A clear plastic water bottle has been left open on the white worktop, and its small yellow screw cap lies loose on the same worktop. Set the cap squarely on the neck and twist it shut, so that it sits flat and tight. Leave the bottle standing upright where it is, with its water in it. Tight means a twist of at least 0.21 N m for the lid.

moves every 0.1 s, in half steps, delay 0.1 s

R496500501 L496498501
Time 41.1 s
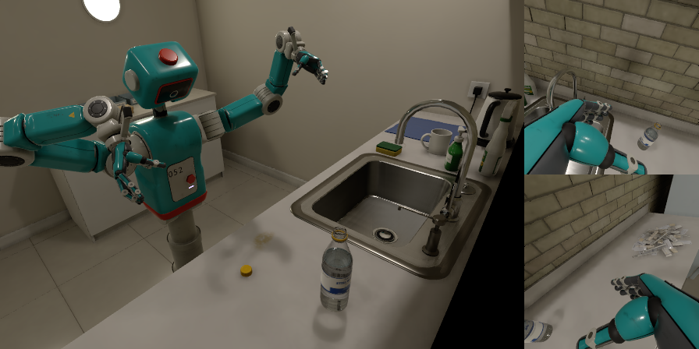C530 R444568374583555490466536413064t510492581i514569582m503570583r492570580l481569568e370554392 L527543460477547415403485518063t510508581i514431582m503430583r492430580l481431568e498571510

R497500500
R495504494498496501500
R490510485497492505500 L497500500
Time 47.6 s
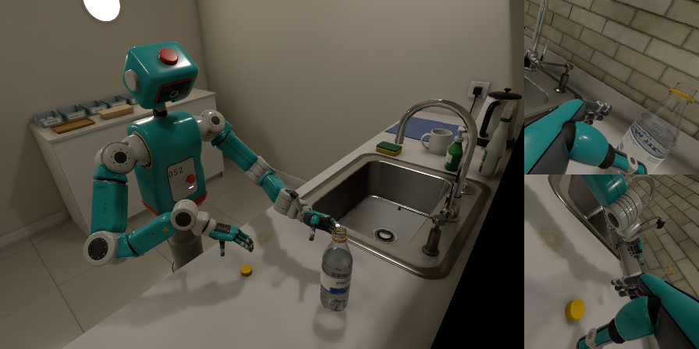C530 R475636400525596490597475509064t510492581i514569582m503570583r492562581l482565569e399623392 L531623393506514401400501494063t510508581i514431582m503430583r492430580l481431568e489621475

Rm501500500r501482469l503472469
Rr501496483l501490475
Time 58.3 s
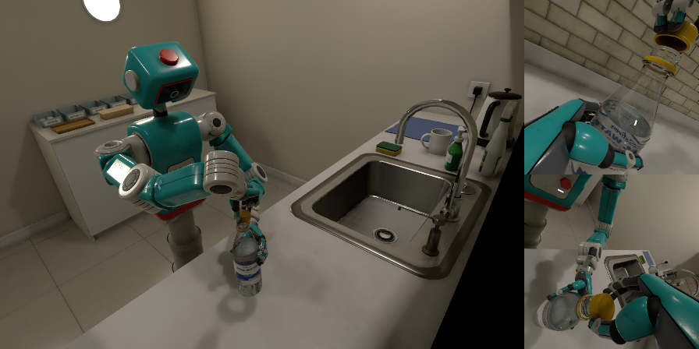C530 R484597384500600500536500593027t510510582i516547583m504547583r493528538l486527535e435579386 L483626385457514411410500544055t510501583i513435583m503437584r491436581l481436570e482627477

Rt501517496i499493498m500492497r500500499l500500499
Ri499492498
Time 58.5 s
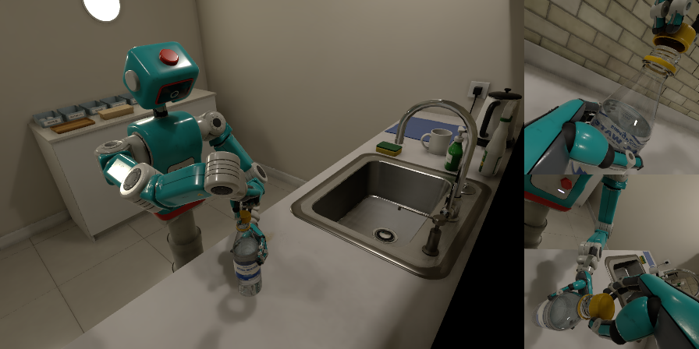C530 R484597384500600500535500594026t510511582i516547583m504547583r493527539l486527536e435579387 L483626385457514411410500544055t510501583i513435583m503437584r491436581l481436570e482627477

hold
Rm500492497r500501499l500501499
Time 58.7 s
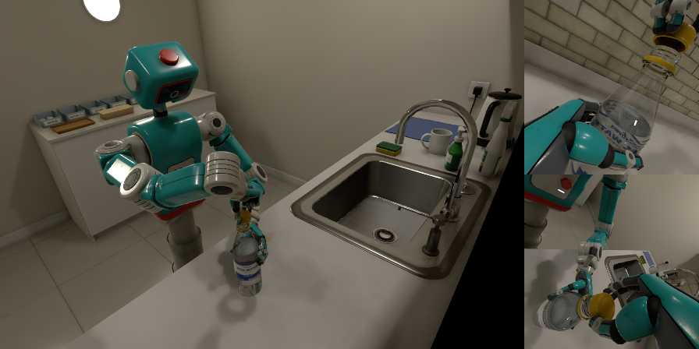C530 R484597384500600500535500594025t510512582i516547583m504547583r494527538l486527535e435579387 L483626385457514411410500544055t510501583i513435583m503437584r491436581l481436570e482627477

R492500507
hold
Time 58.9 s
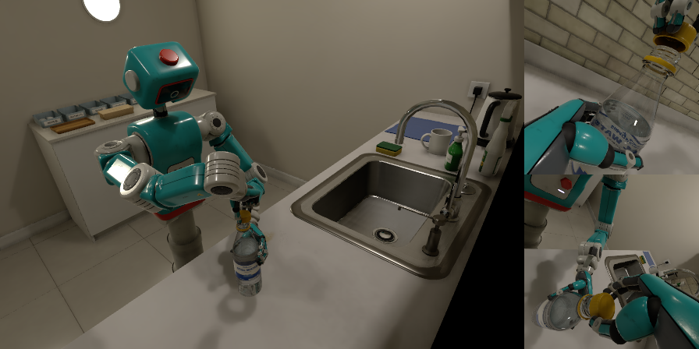C530 R484597384500600500535500594025t510512582i516547583m504547583r494528538l486527534e435579387 L483626385457514411410500544055t510501583i513435583m503437584r491436581l481436570e482627477

hold
hold
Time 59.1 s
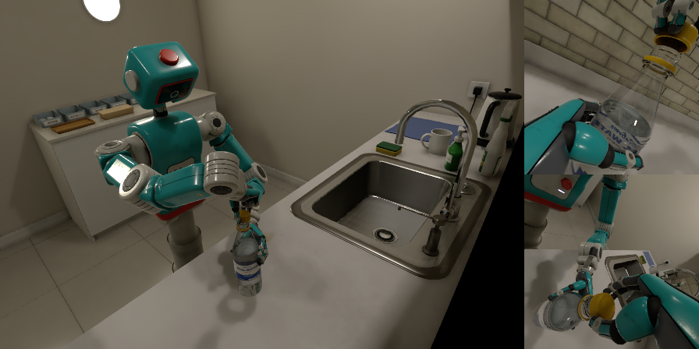C530 R483597384500600500535500594025t510512582i516546583m504547583r494528538l485528534e435579386 L483626385457514411410500544055t510501583i513435583m503437584r491436581l481436570e482627477

R491500508
R489502509
